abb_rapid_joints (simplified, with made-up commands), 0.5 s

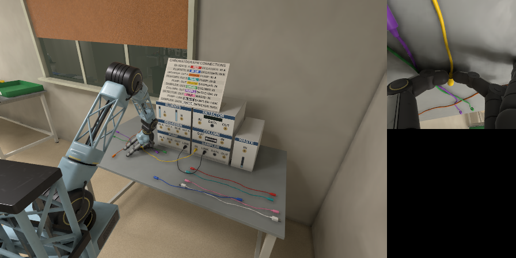R joints 18 39 17 104 19 29 -157, 770 32 5, 20 32 -93, -72 69 9, 6, tips 0 -17 156, 30 119 162, 0 12 160, -30 117 163. Torso joints 394. Base. Camera -340 -492 774, 88 13 -45, 16 -99 4
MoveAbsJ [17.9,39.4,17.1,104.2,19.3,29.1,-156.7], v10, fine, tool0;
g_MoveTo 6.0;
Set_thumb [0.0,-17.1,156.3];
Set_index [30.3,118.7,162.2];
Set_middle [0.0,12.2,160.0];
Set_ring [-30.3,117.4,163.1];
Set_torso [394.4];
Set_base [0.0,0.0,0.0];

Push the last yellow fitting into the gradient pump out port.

MoveAbsJ [19.2,38.7,18.7,104.1,17.4,30.0,-154.7], v30, fine, tool0;
g_MoveTo 0.0;
Set_thumb [0.0,-3.6,150.6];
Set_index [30.3,107.4,169.8];
Set_middle [0.0,-10.3,147.1];
Set_ring [-30.3,102.0,173.5];
